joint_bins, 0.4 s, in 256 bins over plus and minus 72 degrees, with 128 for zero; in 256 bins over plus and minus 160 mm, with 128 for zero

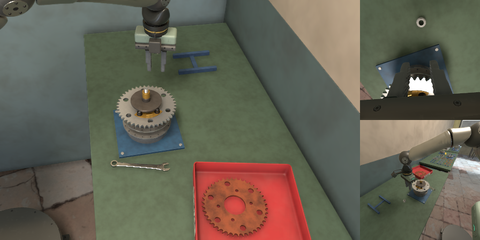R joints 13 46 42 81 -32 66 -41, 624 133 146, 0 0 -100, 97 -25 0, 29. Torso joints 536. Camera 487 -669 777, 18 66 -73, 97 -22 4

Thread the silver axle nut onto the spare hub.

120 146 129 120 115 123 96 67 128
